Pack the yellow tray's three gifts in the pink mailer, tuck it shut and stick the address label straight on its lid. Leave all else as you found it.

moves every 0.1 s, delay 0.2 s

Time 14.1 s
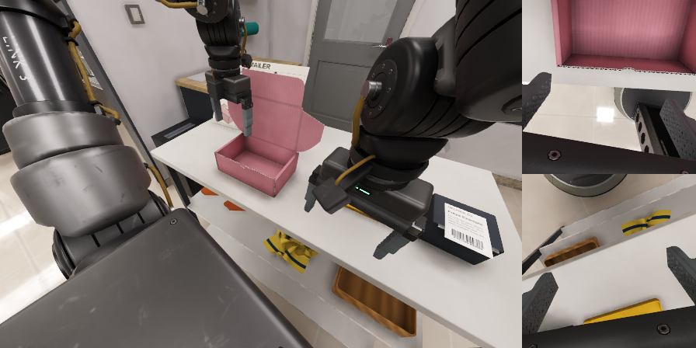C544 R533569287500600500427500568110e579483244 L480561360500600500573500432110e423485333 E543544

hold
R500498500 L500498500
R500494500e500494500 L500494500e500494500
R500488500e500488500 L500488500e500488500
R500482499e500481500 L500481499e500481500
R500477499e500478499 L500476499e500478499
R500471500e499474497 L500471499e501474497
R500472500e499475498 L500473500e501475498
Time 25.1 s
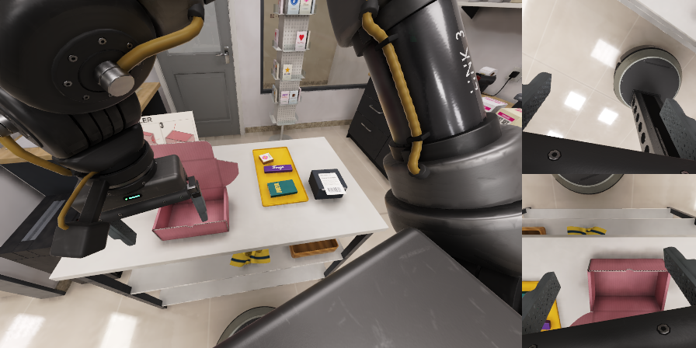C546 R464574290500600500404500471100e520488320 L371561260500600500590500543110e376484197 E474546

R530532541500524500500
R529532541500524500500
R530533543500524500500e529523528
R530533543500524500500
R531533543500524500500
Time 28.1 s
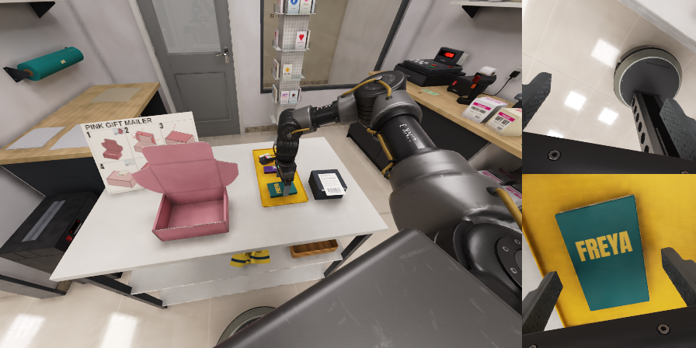C546 R523649374500600499480501598100e571548356 L371561260500600500590500543110e375485196 E474546

hold
hold
R500499499500500500460
R500500499500500500460
R500500500500500500460
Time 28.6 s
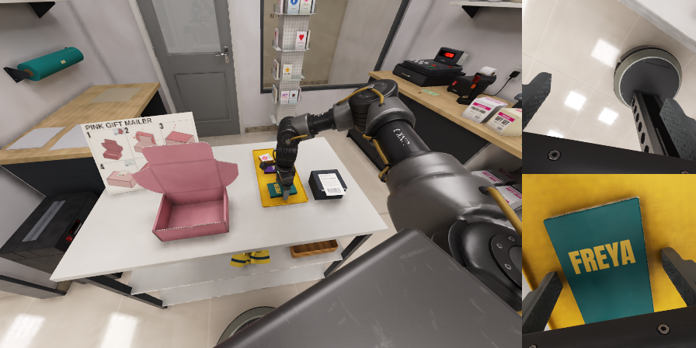C546 R523653374500600500480500598100e571550356 L371561260500600500590500543110e375485196 E474546

R500500500500500500460
R500500500500500500490
R500500500500500500490
R500497500500500500490
R499481499
R496465495
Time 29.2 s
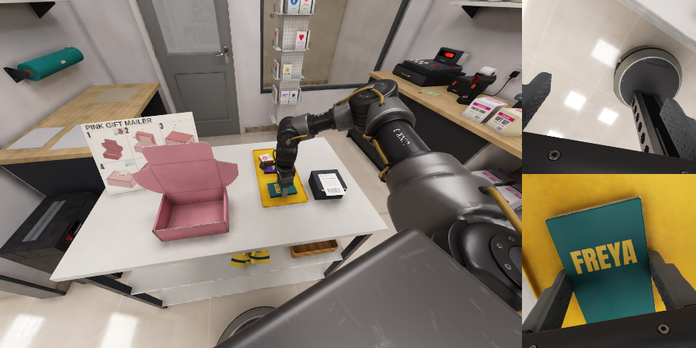C546 R523653374500600500480500598073e571550356 L371561260500600500590500543110e375485196 E474546

R487459482
R478465467500501500500
R471470458
R469474456e477481499
R467476457499501499500
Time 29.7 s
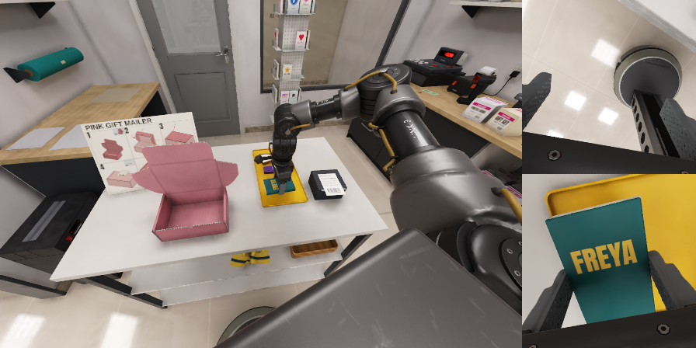C546 R515637364499600500481499598073e570540355 L371561260500600500590500543110e375485196 E474546

R464477458
R457481464500501500500
R451488471500501500500
R445495481
R443500488499501500500
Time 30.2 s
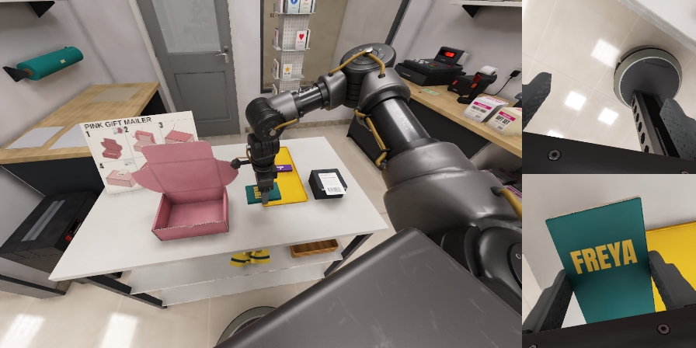C546 R496626345500600500483500598073e551532355 L371560260500600500590500543110e375484196 E474546

R441502491e443502489
R442502492500501501500e445502486
R442502491501501501500e446503483
R442502491
R441502492501501501500
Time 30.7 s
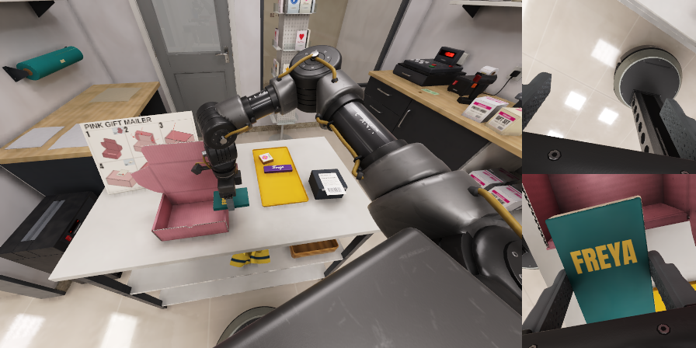C546 R468627340501600499484501599073e523534349 L371560260500600500590500543110e375484196 E474546

R445501493
R464501495
R486500498
hold
hold
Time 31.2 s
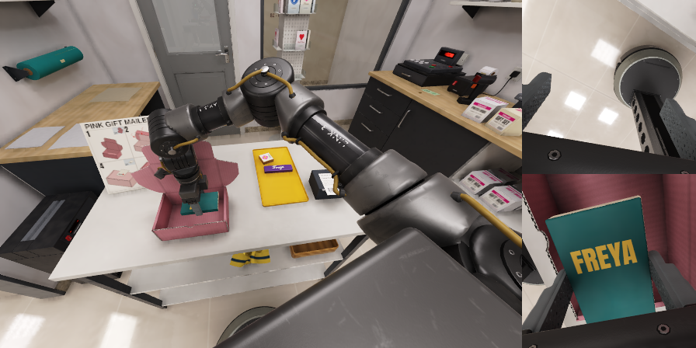C546 R447628337500600500485500599073e505536340 L371561260500600500590500543110e376484196 E474546

hold
hold
R499515501
R500529503
R501539504
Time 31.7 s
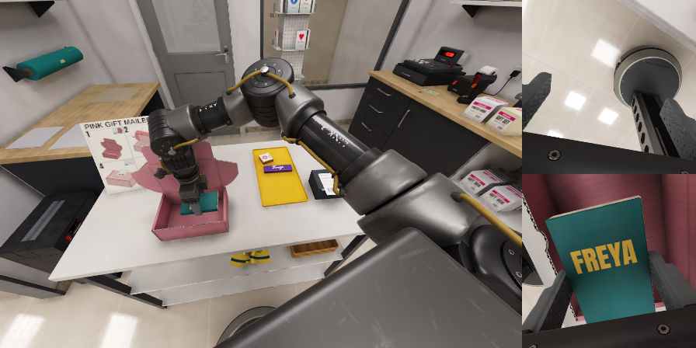C546 R447629337500600500485500599073e505537340 L371560260500600500590500543110e375484196 E474546

R500538504
R500537503
R500532502500500500500
R500525502
R500517501
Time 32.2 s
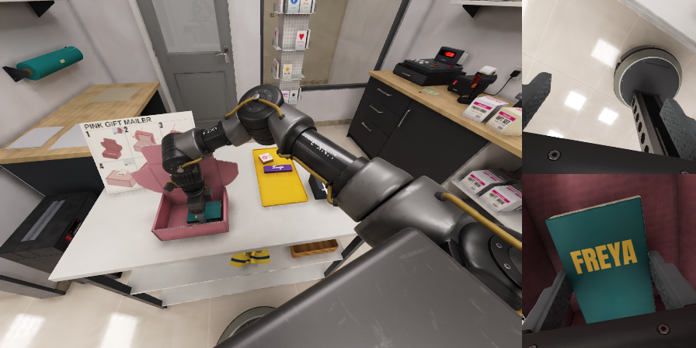C546 R447647339500600500485500599073e502550340 L371560260500600500590500543110e375484196 E474546

R501509500
R500503500500500500515
R500500500
hold
hold
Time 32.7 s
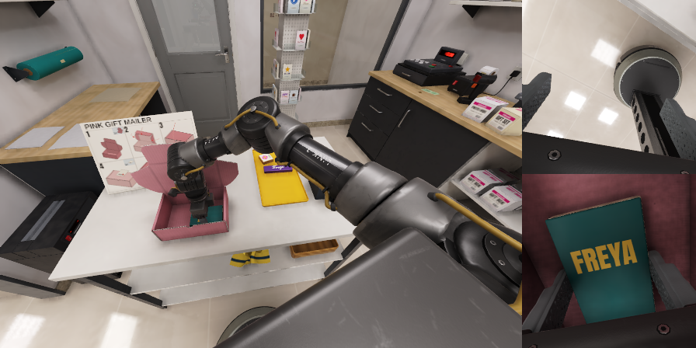C546 R447652339500600500485500599077e501554340 L371560260500600500590500543110e375484196 E474546

R500496499
R500477498
R500455497
R501441497
R505442496500502500497
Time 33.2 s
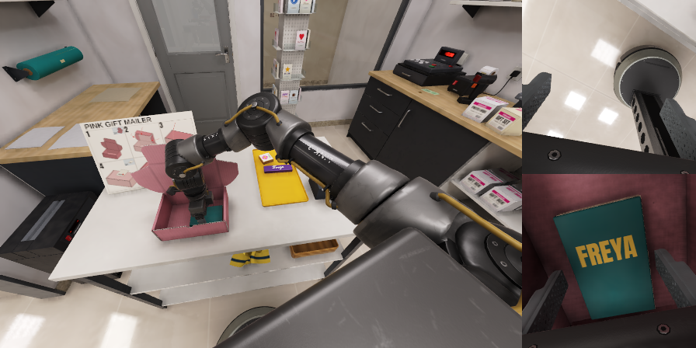C546 R447644339500600500485500599088e502548340 L371560260500600500590500543110e375484196 E474546

R523459497500506501500
R542477498501511503500e545481522
R557491500502515504500e558490527
R560497500502516504500e559495524
R561499499501516504500
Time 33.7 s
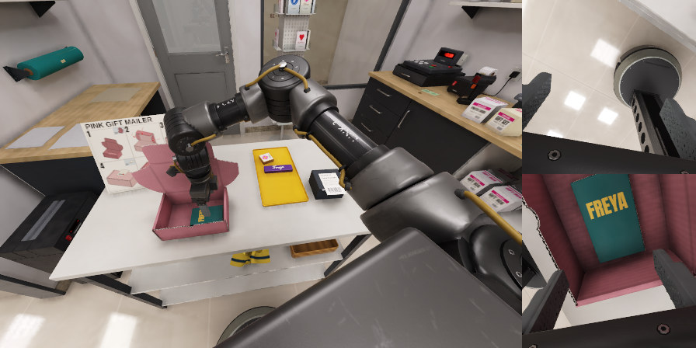C546 R461626337496600503498497600085e519535347 L371561260500600500590500543110e375484196 E474546

R559498500501516504500
R557500508502517504500
R553502518502518504500
R542505535502519504500
R528507548502519504500
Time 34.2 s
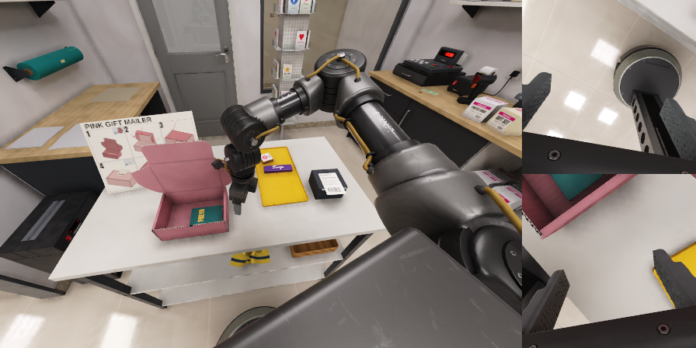C546 R489626341490599508527495596085e548535355 L371560260500600500590500543110e375484196 E474546

R516509557502518504500e530508501
R511510559503517504500
R508510560503516504500
R508509560503516504500
R509509561503516505500
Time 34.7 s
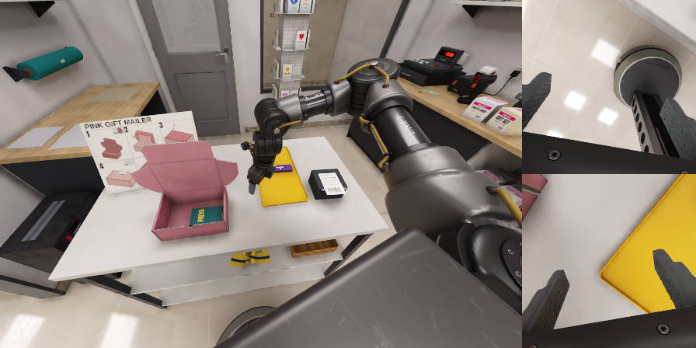C546 R498630367487598515555495584085e564540356 L371560260500600500590500543110e375484196 E474546

R509509560503517505500
R509509561503517504500
R507509560503516504500
R508509561503516504500
R508510561503516505500
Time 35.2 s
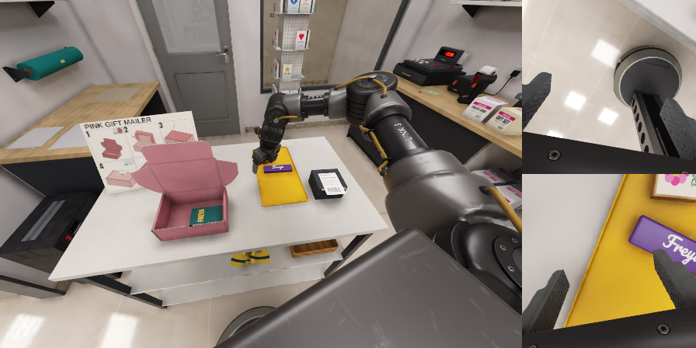C546 R502635396485596523576497565085e565547357 L371560260500600500590500543110e375484196 E474546

R508509560503516504500
R507509556504515504500
R504505537503510503500
R501502516
R499499503501501500500
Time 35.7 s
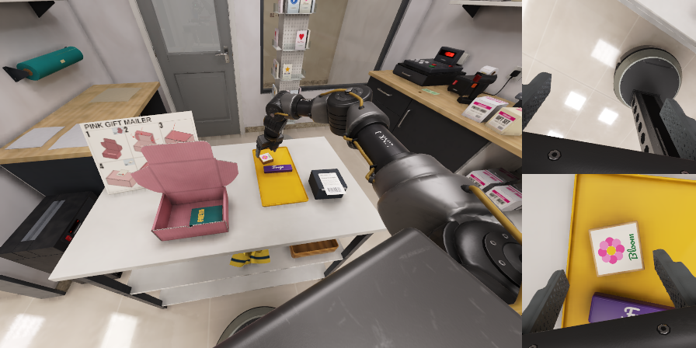C546 R507639423485594530590500544085e555554357 L371560260500600500590500543110e375484196 E474546

R499499499
hold
R499504500
R499512501
R499519500
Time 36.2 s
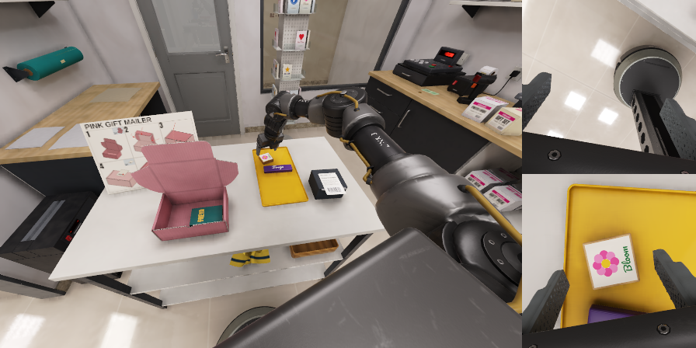C546 R506639424485594531590500543085e554555357 L371560260500600500590500543110e375484196 E474546

R499521500
R500521500
R500521500
R500517500
hold
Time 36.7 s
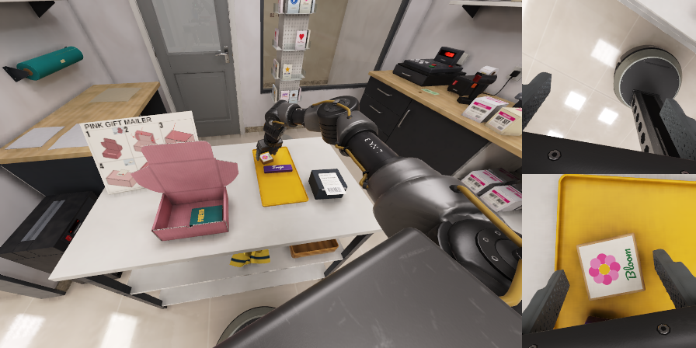C546 R506649424485594531590500543085e552561357 L371560260500600500590500543110e375484196 E474546

R500502500
hold
R500500500500500500460
R500500500500500500460
R500500500500500500460
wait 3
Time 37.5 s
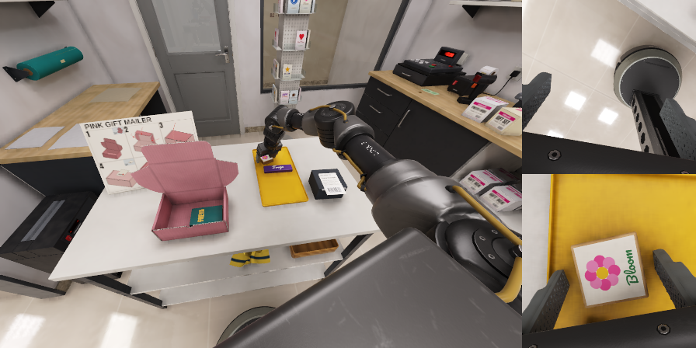C546 R506651424485594531590500543085e551563357 L371560260500600500590500543110e375484196 E474546

R500499500500500500460
R500500500500500500460
R500500500500500500490
R500500500500500500490
R500490498500500500490
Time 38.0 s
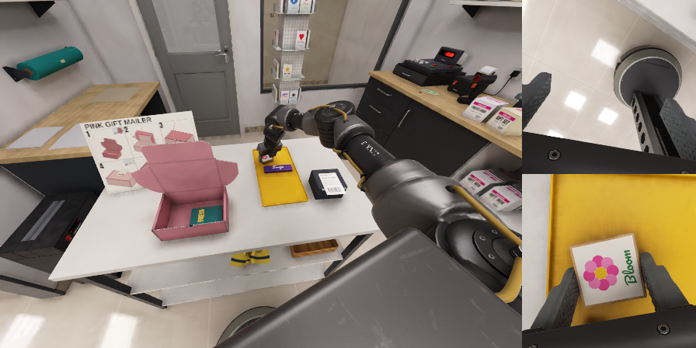C546 R506651424485594531590500543059e551563357 L371560260500600500590500543110e375484196 E474546

R499472496500499500500
R495463484500496500500e519469501
R490470464500491500500
R486482447500487500500
R483488442499485500500
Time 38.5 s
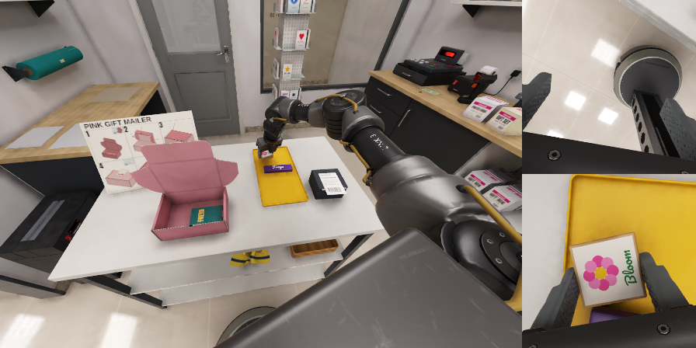C546 R504640417484594530588499548059e558553357 L371559260500600500590500543110e376484196 E474546

R482490441499485500500
R482490441499485500500
R483491441499484500500
R483490440499484500500
R482490439499484500500
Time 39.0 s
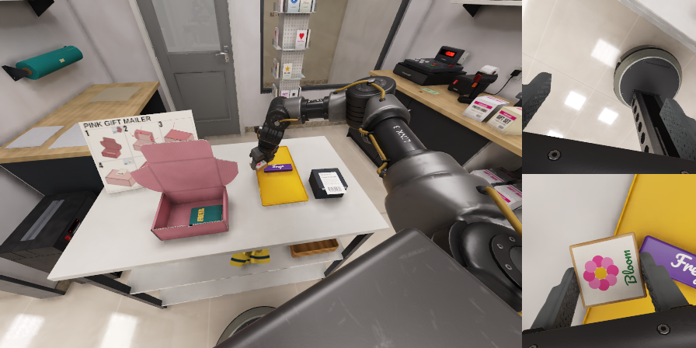C546 R496634389477594525573499568059e567547356 L371559260500600500590500543110e376484196 E474546

R482490439499485500500e495489500
R483491441499485500500
R482490441499485500500
R480491440499484500500
R478490442500484500500
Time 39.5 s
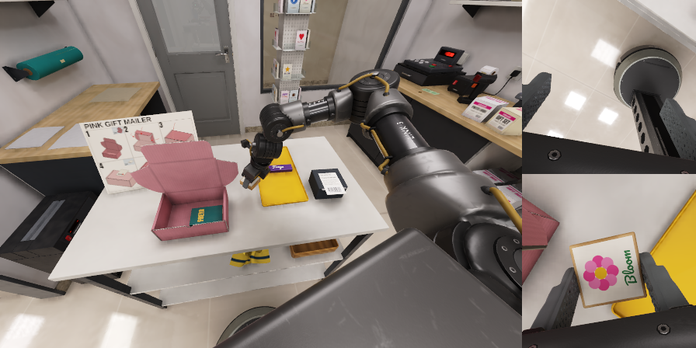C546 R487630360471594518553500585059e564544356 L371560260500600500590500543110e375484196 E474546

R470492449500483500500
R458494460499483500500e454493498
R448496473499483500500
R441498485500484500500
R439500492500484500500
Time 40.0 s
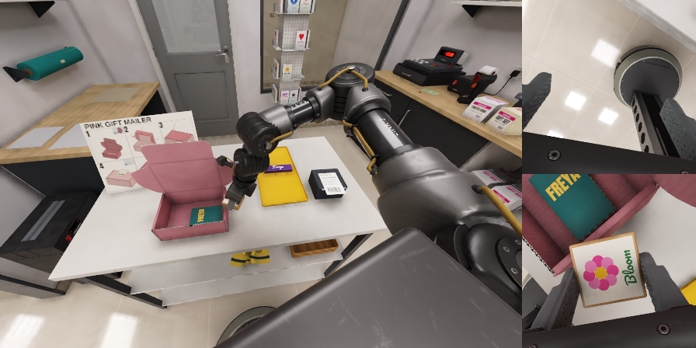C546 R470627338467594509527500596059e545541356 L371560260500600500590500543110e375484196 E474546

R438500495500485501500
R439499495500485501500
R440499496500485501500
R440499496500485501500
R439500496501486501500
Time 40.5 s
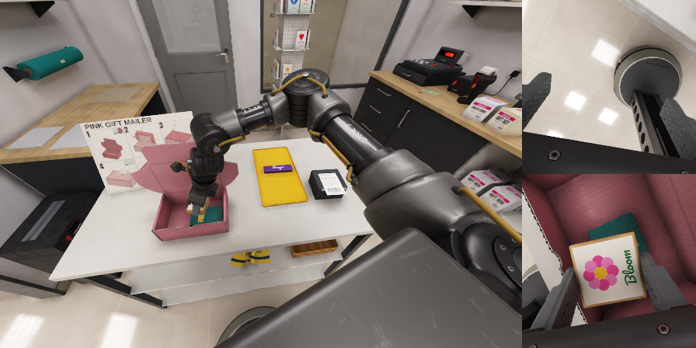C546 R440627335466594500501501600059e520543350 L371561260500600500590500543110e375484196 E474546

R452500497501489500500
R474499498501494500500
R493499500
R501499501500500501500
hold
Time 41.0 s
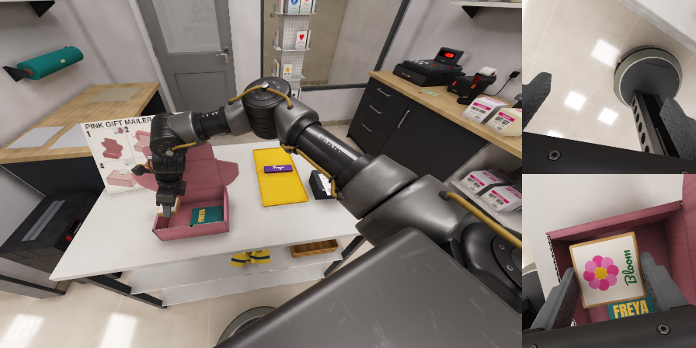C546 R422627334467594495486500599059e505544342 L371561260500600500590500543110e376484196 E474546

R501502501
R499515501
R499529502
R500538503
R501539504
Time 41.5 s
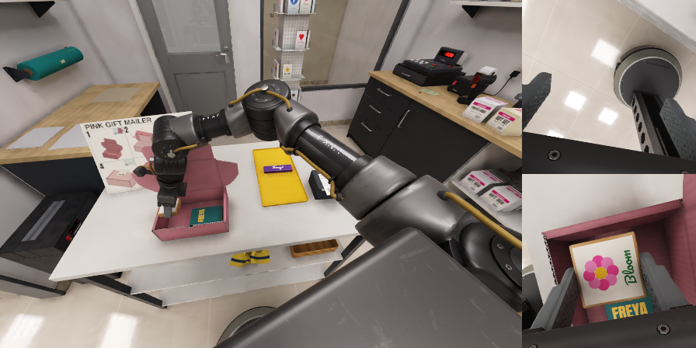C546 R422632334466594495486500599059e504548342 L371561260500600500590500543110e375484196 E474546

R501536503
R500533502
R500525502
R500518500
R500509500
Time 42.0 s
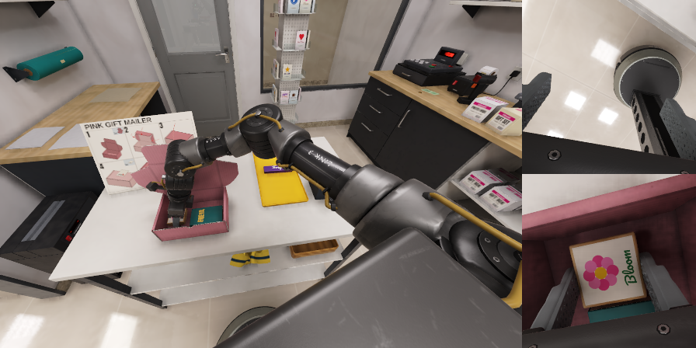C546 R422649335466594495486500599059e502560340 L371561260500600500590500543110e375484196 E474546

R501503500500500500515
hold
hold
hold
R500496500
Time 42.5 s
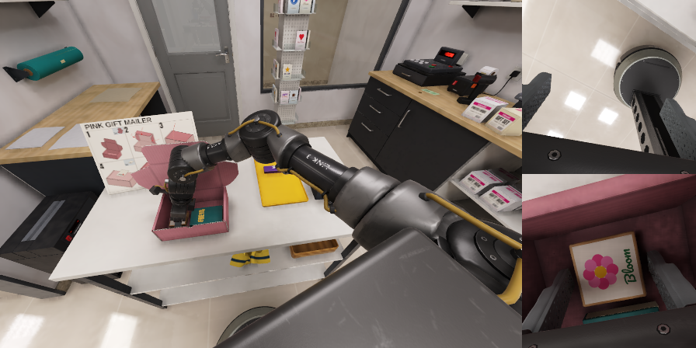C546 R422652335466594495486500599074e502562340 L371561260500600500590500543110e375484196 E474546

R500476499e500480503
R500454497
R502440496
R506441496500500500492
R525460499
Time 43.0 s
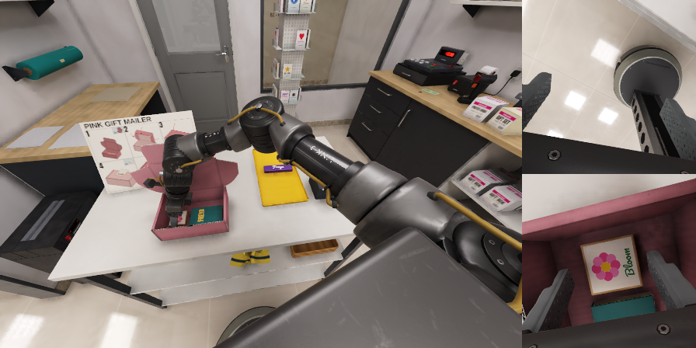C546 R422636334466594495486500599074e504550341 L371560260500600500590500543110e376484196 E474546

R546482502500500499500
R560496505
R564500505499500498500
R564501504499500497500
R563501503500500497500
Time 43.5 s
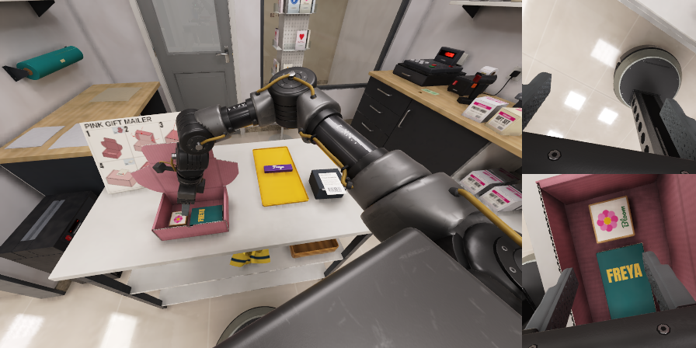C546 R443626335467594496486500599066e523541350 L371560260500600500590500543110e375484196 E474546

R562501503500500497500e553492512
R563502505500500496500
R562503513500500496500
R559506522500500495500
R550508534500501495500
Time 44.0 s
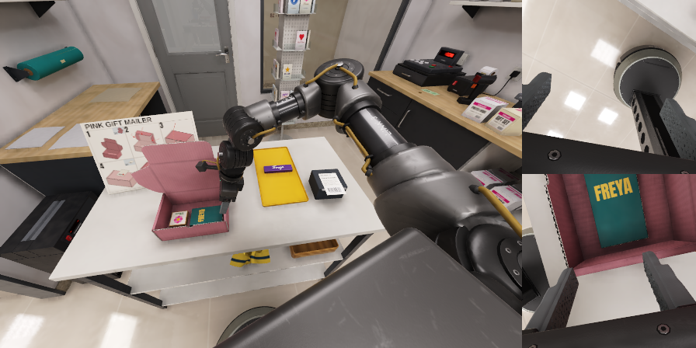C546 R473626338472596496486500599066e549539356 L371560260500600500590500543110e375484196 E474546

R541509544500501494500
R535510551501501494500
R533511553501500494500e516500499
R532511553501501494500
R532510554501501494500
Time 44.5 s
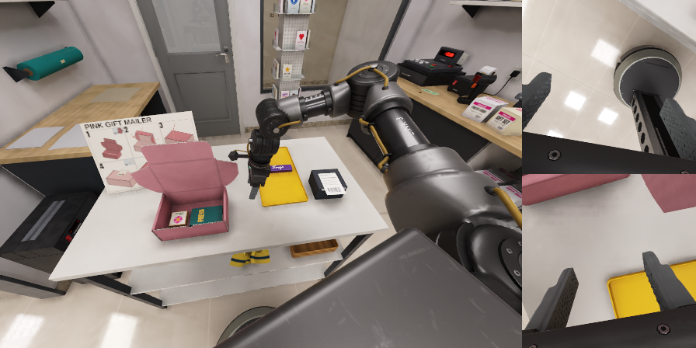C546 R494631359480598497487500599066e564540356 L371560260500600500590500543110e375484196 E474546

R532510554501501494500
R532511555501501493500
R531511554501501493500
R531511554502501492500
R531510553502501492500
